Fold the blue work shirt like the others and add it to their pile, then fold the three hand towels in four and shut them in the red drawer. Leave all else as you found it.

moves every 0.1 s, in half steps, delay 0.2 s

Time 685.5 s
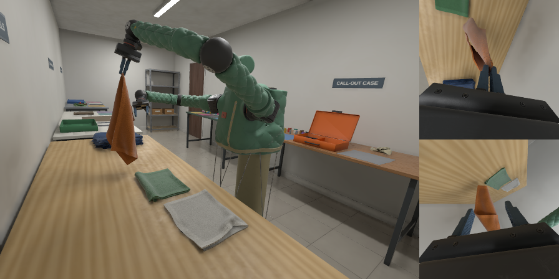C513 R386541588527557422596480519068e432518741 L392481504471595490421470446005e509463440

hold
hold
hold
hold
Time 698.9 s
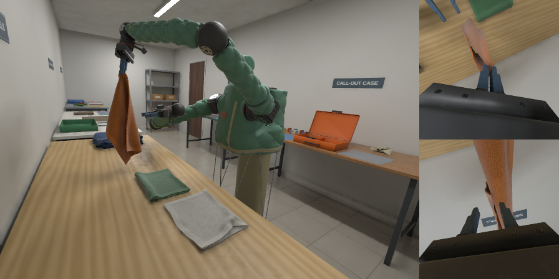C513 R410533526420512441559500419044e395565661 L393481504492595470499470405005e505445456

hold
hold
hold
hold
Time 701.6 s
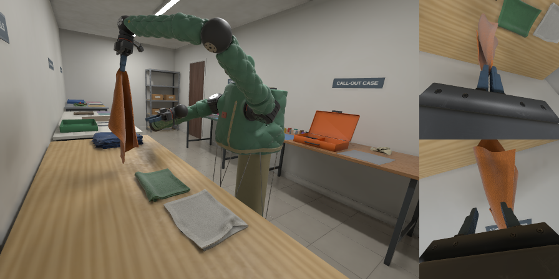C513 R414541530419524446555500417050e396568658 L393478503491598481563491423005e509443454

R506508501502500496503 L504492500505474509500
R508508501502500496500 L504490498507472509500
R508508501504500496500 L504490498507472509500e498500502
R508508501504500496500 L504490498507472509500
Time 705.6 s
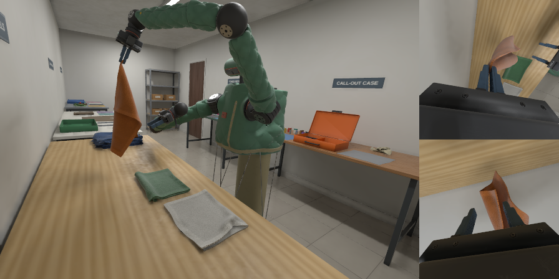C513 R417549530425544450556500417059e396571655 L393467503469593479578537551005e522429456

hold
hold
hold
hold
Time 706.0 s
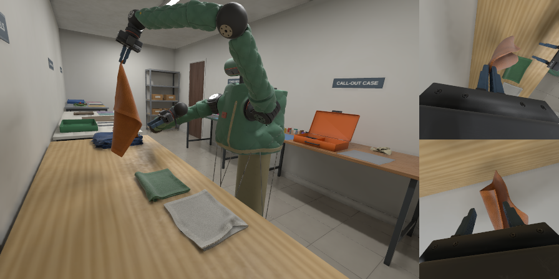C513 R417549530425544450556500417059e396571655 L393467503469593479578537551005e522429456

hold
hold
hold
hold
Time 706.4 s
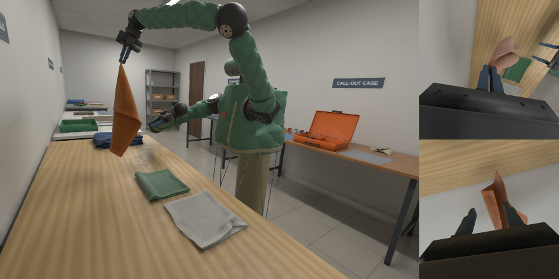C513 R417549530425544450556500417059e396571655 L393467503469593479578537551005e522429456

hold
hold
hold
hold
hold
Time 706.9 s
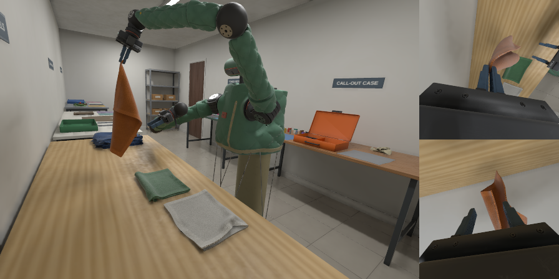C513 R417549530425544450556500417059e396571655 L393467503469593479578537551005e522429456

hold
hold
hold
hold
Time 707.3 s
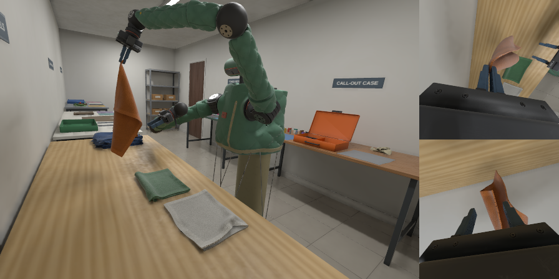C513 R417549530425544450556500417059e396571655 L393467503469593479578537551005e522429456

hold
hold
hold
hold
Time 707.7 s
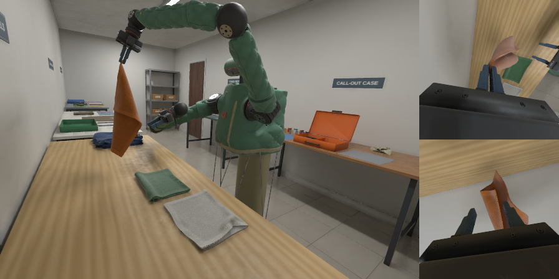C513 R417549530425544450556500417059e396571655 L393467503469593479578537551005e522429456

hold
hold
hold
hold
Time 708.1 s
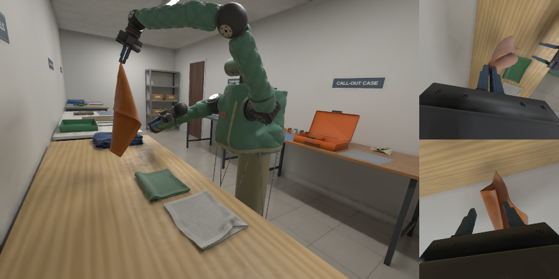C513 R417549530425544450556500417059e396571655 L393467503469593479578537551005e522429456

hold
hold
hold
hold
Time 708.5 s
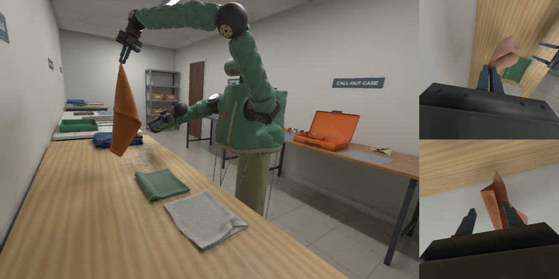C513 R417549530425544450556500417059e396571655 L393467503469593479578537551005e522429456

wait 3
R501498494500502502500
R497502490498504504493
R490508481495508510500e501506490
R484512474493510513486
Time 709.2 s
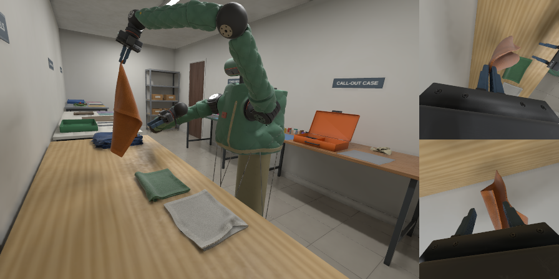C513 R417549530425544450555500417059e396571655 L393467503469593479578537551005e522429456

R479516468490512517500
R477518466490514519494
R475518465490512519500
R471516467493510515500e504510484
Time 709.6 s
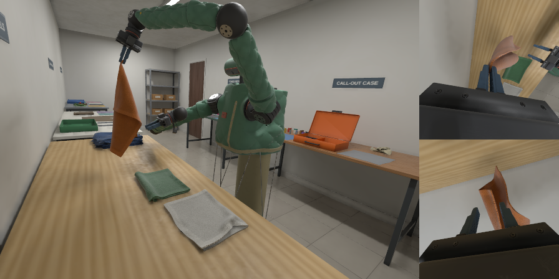C513 R413552525418535454549500413045e397573651 L393467503469593479578537551005e522429456

R467512471495506510500e501504492
R462510472497504506497e500502498
R464508478e500500504
R467506483e499498506
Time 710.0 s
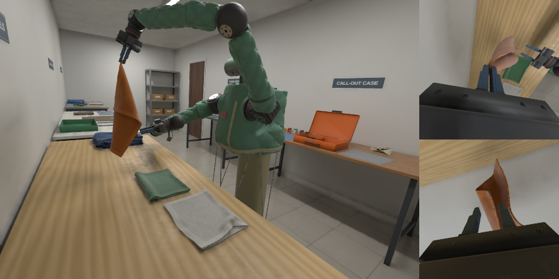C513 R406556518412523459543500410039e398576647 L393467503469593479578537551005e522429456

R477504488e499500506
R487500493
hold
R502496498
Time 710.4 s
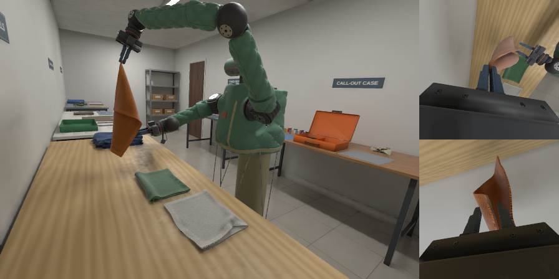C513 R399558515411522459542500409036e397575647 L393467503469593479578537551005e522429456

hold
hold
R502498500500500502479
hold
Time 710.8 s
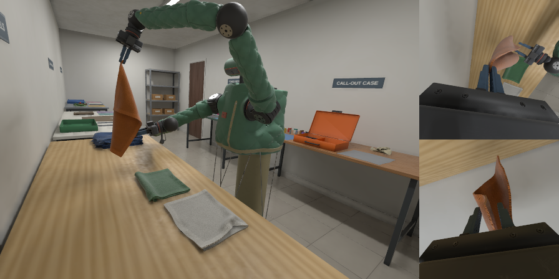C513 R398558514411522459542500409036e397575647 L393467503469593479578537551005e522429456

hold
R504496498
R504496498500500500485
hold
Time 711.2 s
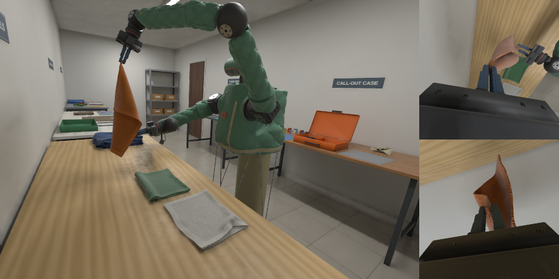C513 R398558514411522459542500409015e398575648 L393467503469593479578537551005e522429456

hold
hold
hold
hold
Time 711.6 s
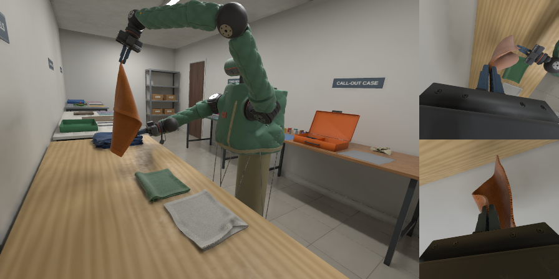C513 R398558514411522459542500409003e398575647 L393467503469593479578537551005e522429456

hold
R500496502500498500500 L504498498502498502500
R495496506502496498500 L502498496
R489494513506494499500 L501500494502500500500
R482492518510492499500 L501502494502500500500
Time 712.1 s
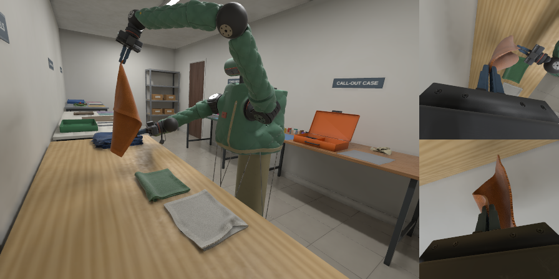C513 R398558514411522459542500409003e397575648 L393467503469593479578537551005e522429456

R473492526514488499500e491464555 L499504492504500500500
R467492531518484498500 L497506488506500503500
R460490536520482498500 L497508486506502503500
R456488540522480496500 L497508486506502501500
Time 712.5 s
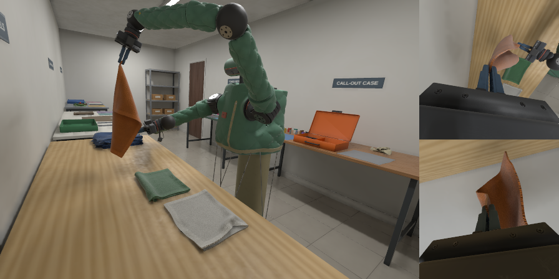C513 R394557518414526455548506412003e396570656 L392469502469593481577537552005e522431454

R456488542522480496500e500442582 L497508486506502501500
R456490540522480496500e503442577 L495510485506500501500
R456488538522480498500e506444569 L495514485506500503500
R456486538522480498500 L495516487506502503500
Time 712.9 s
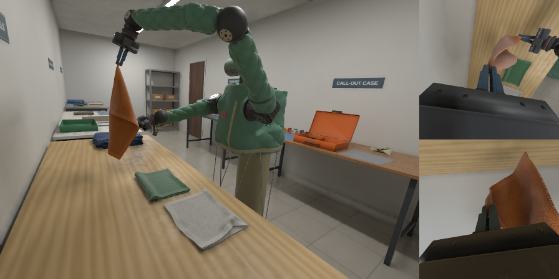C513 R384556526422535449559517421003e396559673 L391471499468594486578535552005e522434451

R458484536522480496500 L497518488506502501500
R456484536522480496500 L495518487508502501500
R458484536522480496500 L495520489508500501500e483526492
R458484536522482498500 L495522489506500503500e482524494
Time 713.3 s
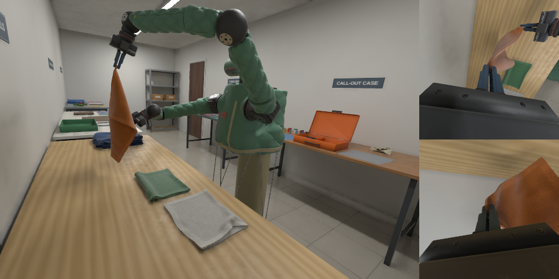C513 R374554535430546445570528434003e397547688 L389475497467594490578533552005e522438448

R458484536522482498500 L495522491506502503500e481526492
R458484536522480496500 L493524489506502501500
R459484534522480496500 L493528491506500501500
R457484532522480496500 L493532493508500501500
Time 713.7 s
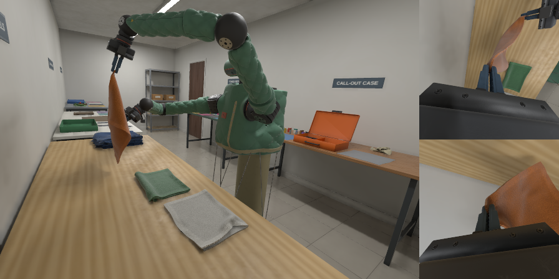C513 R365551542439556444579536450003e400538698 L387480495466594495579532553005e521442445

R459482530522480498500 L492532495508502503500
R461482530522480498500 L493534493506502501500
R463482531522480496500e496476498 L492534495506502501500
R463482531522482496500e494476495 L492534497506502501500
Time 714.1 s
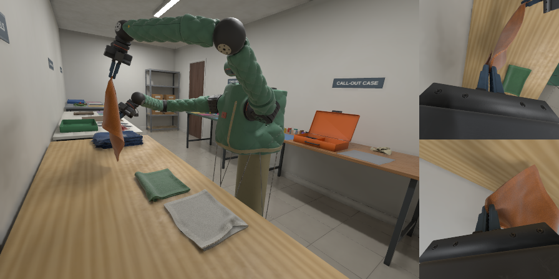C513 R356549549448565445585539466003e401531703 L385486493466594499579529554005e520447442

R463482531522482498500 L492536497506502503500
R461482528522480498500 L490540497506500503500e476532496
R461482526522480498500 L490544499508500501500e472534497
R464484525522480496500 L488544501508502501500
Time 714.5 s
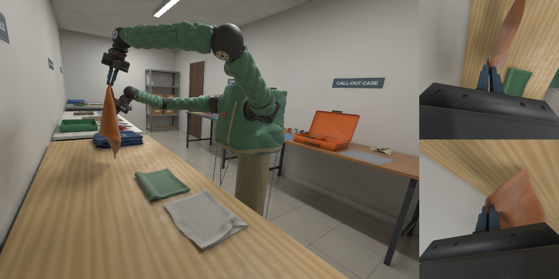C513 R347546555457575450590541485003e401526704 L382494493465594503580528554005e518452439

R464484525522480496500 L488544501506502501500
R464482525522480498500 L488546501506502501500
R466482523522482498500 L490544503506502501500
R466482523524482498500 L488548503506502501500e470540501
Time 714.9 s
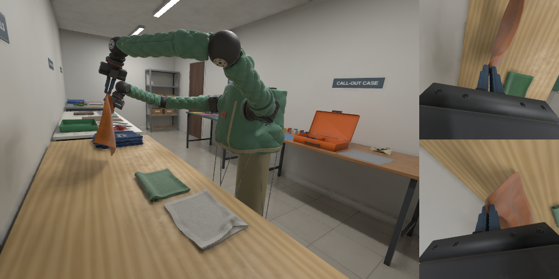C513 R338543562467585458592539508003e399523701 L378506493464593509580526554005e515458437

R466484521524482498500 L485548505506500503500
R466482521522480498500 L485552507508500503500
R468484519522480496500 L485552509508502501500
R468482517522482496500 L483550508506502501500
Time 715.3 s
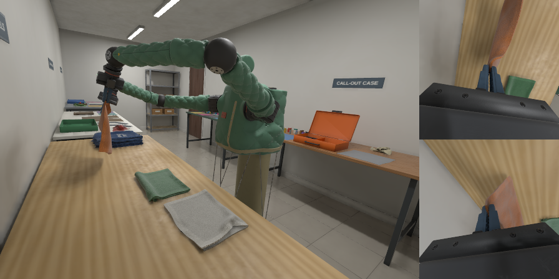C513 R330540567474591468590535527003e397520695 L375516493464592513581524554005e512464436

R470482515522482498500 L483548510506502501500e465540509
R474484516520484500500 L487544509
R481484512516486500500 L491534507504500502500
R485488511512490499500 L493526505504500502500
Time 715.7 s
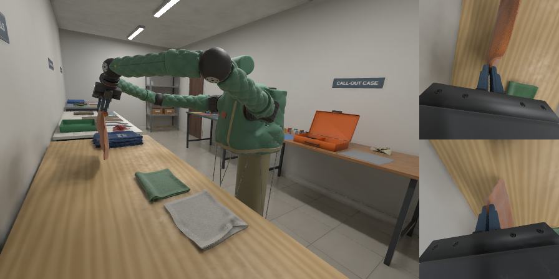C513 R323538570480596479586528542003e394517688 L371526495464592517581522554005e508472436

R489490507508492499500 L496518502
R494492501 L500510502
R500494500502498500500 L502502500
hold
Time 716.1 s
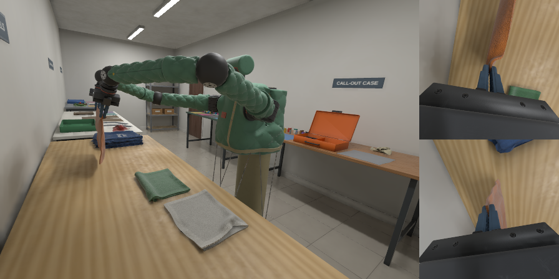C513 R318536573482598487582522552003e392514684 L368534497463591520581521554005e506476436

hold
hold
hold
hold
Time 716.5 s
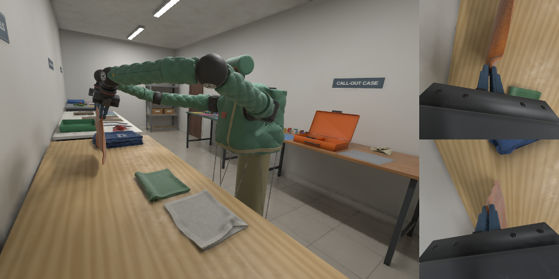C513 R317535573482598488582521554003e392514684 L368535497463591520581521554005e506476436

hold
hold
hold
hold
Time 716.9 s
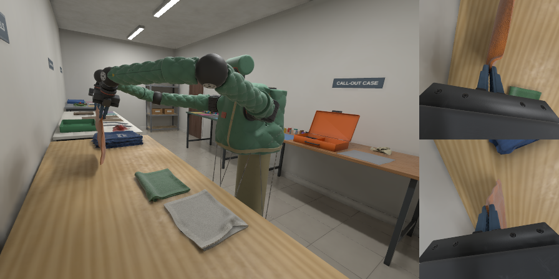C513 R317535573483598488582521554003e392514684 L368535497463591520581521554005e506476436

hold
hold
hold
hold
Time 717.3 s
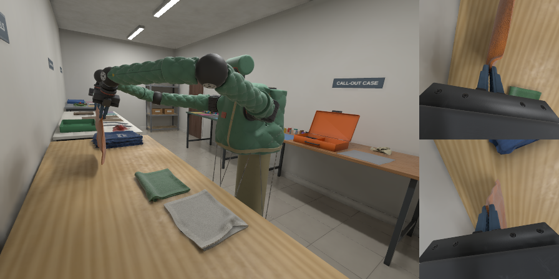C513 R317535573482598488582521554003e392514684 L368535497463591520581521554005e506476436

hold
hold
hold
hold
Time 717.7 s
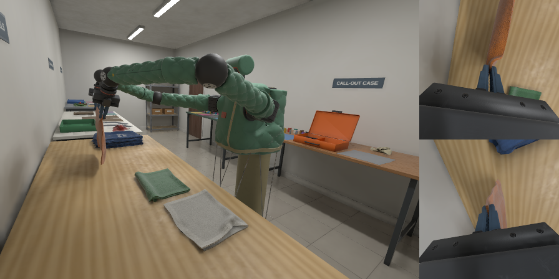C513 R317535573483598488582521554003e392514684 L368535497463591520581521554005e506476436

R502504500 L504504500
R502514500 L504516500
R504532500 L504532500
R506544501e497516494 L504546500
R510548503 L510548503e484532502
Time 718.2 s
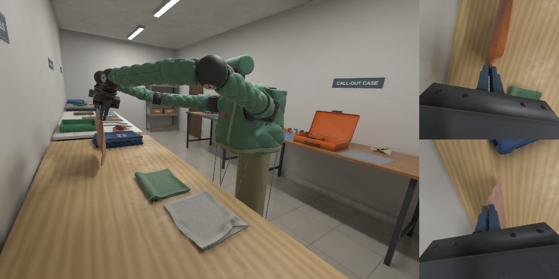C513 R317538573482598488582521554003e392515684 L368538497463591520581521554005e506477435

R517542508500500504500 L517544508500500502500e488524501
R533530517497500506500 L531530517497500506500e498514496
R542520526495500508500 L544522526495500506500e505506494
R547516531493498507500 L549514531495500508500e509498495
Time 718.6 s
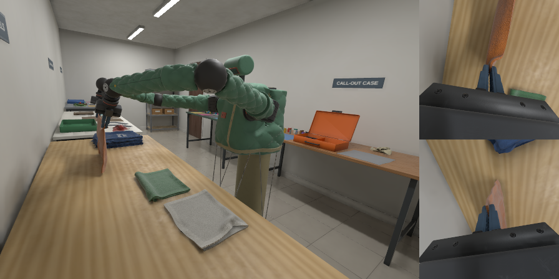C513 R319548574482598488581522554003e393518687 L369547498462590520581522554005e506481434

R547516531495498508500 L548514529495500508500
R544522528495500506500 L544524526495500506500
R542530524495500506500 L542532526495500506500
R540536524495500506500 L540536524495500506500
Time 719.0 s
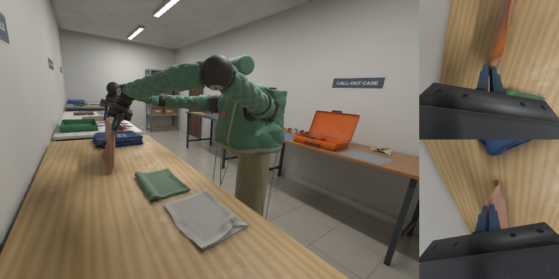C513 R329553581475596484579529553003e399520699 L380552504457589516580529553005e510478432

R540536524 L540536524497500506500e496508500
R542536526498500504500 L542538524497500506500
R540534524497500506500 L540536526497500506500e495536491
R531526517 L532528523498502504500e494600473
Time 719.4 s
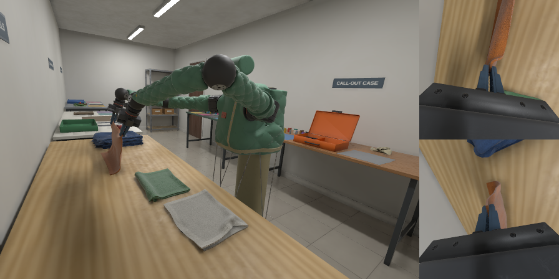C513 R336560585472594482579533552003e404522709 L386560509454588514579533552005e512478430

R519516510498498502500 L521518512498500502500e497642466
R514512505498498502500 L514514501e498630474
R515512507 L514514503498500502500e497602486
R515508509498500502500 L515508509498500504500e497580494
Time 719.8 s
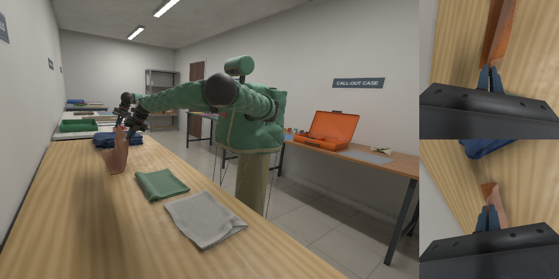C513 R342567589470593480578536552003e409524716 L393566513452587513578536552005e514493425

R519512512498500504500e502512498 L519514512498500504500e498588496
R525520516498500504500e511502513 L525520516498500504500e503618494
R532528519498500504500 L532530519497500506500e506638501
R536534522497500506500 L536540520497500506500e509642507
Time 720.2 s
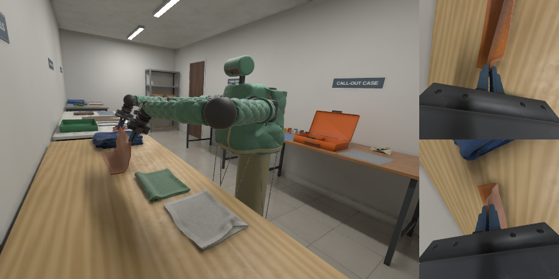C513 R345570591468592479577538551003e411525719 L396569515450586512577538551005e515512422

R540536522497500506500 L538538522497500506500e511630513
R540538524495500506500 L540540526495500506500e510622519
R538538524496500504500 L538540526495500506500e512606519
R538538524498500504500 L538540526497500506500e516596520
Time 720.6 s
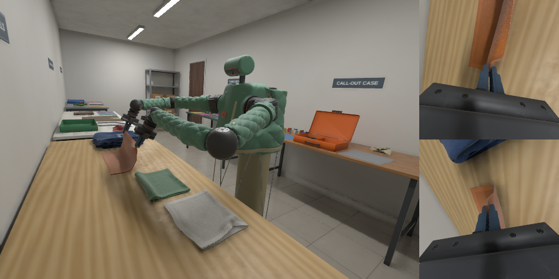C513 R353578596465591477576542550003e417524726 L403578520447584510576541550005e518539422

R538540524498500504500 L538542524497500506500e518590522
R538540524498500504500 L536542522e519596528
R538540522498500504500 L538542524498500504500e523608536
R538540524497500506500 L538542524495500506500e528616543
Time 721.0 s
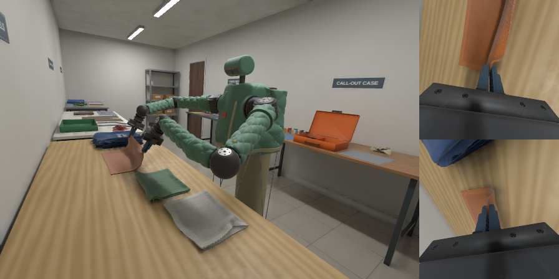C513 R359586601463589475575545549003e423524732 L410586524445583509575545549005e522560426

R538540522 L538540524495500506500e532614547
R538540524498500504500 L538540524498498504500e535612554
R538538524498500504500 L538540524498498504500e539610558
R538536524498500502500 L538538524498500504500e539596556
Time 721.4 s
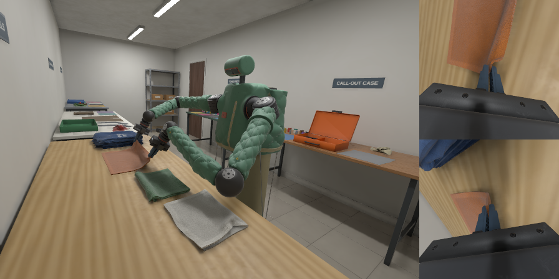C513 R368596606460588474573548548003e428523738 L419596530442581507573548548005e529583434

R499492494500500500500 L502500496500500500500
hold
hold
hold
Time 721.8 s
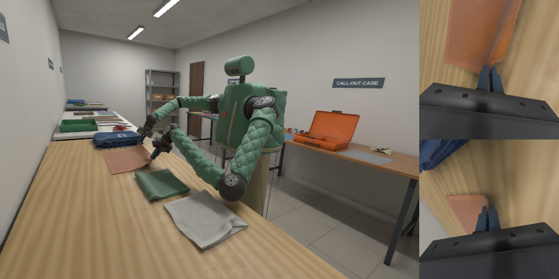C513 R370599608459587473572549548003e431523740 L420598531441581506572549548005e532591438

hold
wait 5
R502496498500500500527 L502498500500500500525
hold
hold
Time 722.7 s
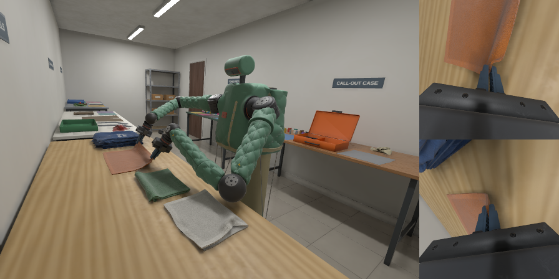C513 R370599608459587473573549548003e430523740 L420597531441581506572549549005e532591438

hold
R502498500 L502496500
R502496500 L502494500498502500500e493504507
R504490502502498498503 L506490501496506496503e491506511
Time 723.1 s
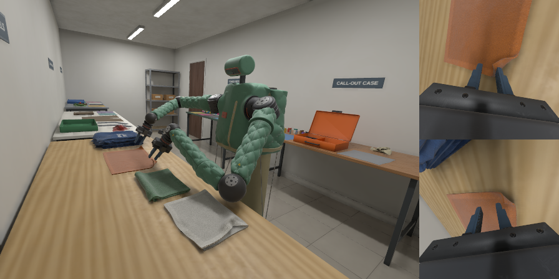C513 R370599608459587473573549548030e430523739 L420598531442581506573549549030e532591438

R508484505504496496500 L510486501493512491500e484510517
R509480509506496497503 L514480501489516485503e476512522
R500500498500500500500 L500500498500500500500
hold
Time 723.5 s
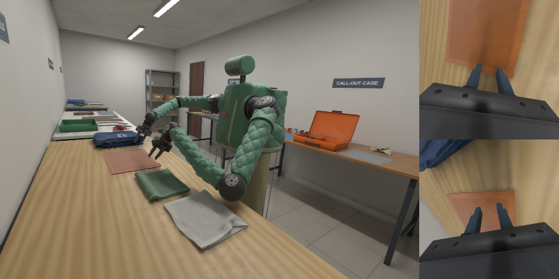C513 R371597608461588474573547550033e430522739 L421596529443582505575549545033e532591438

hold
hold
hold
L502498498500500500500
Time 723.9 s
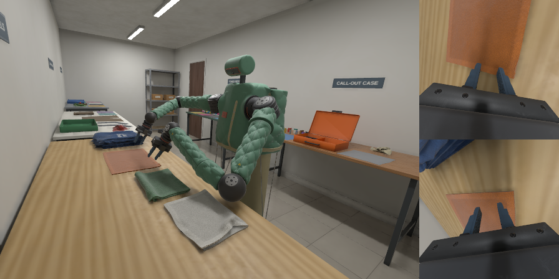C513 R370598608461588474573547550036e430523739 L420596529443582505575549545036e532591438

Le491482493
L502498500e487470485
Le488466483
hold
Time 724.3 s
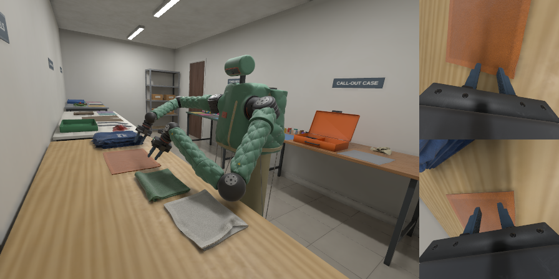C513 R370598608461588474573547550036e430523740 L420596529443582505575549545036e532590438

hold
hold
hold
L502496500500502500519e497510508
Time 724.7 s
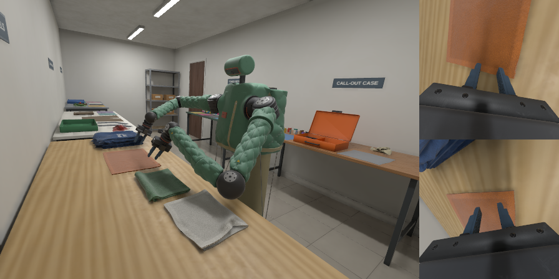C513 R370598608461588474573547550036e430523740 L420596529443582505575549545036e530586435

L502494500498502500500e499520514
L502494500496504502500e498522516
L504492498494508501512e499516512
L504490498492512501500
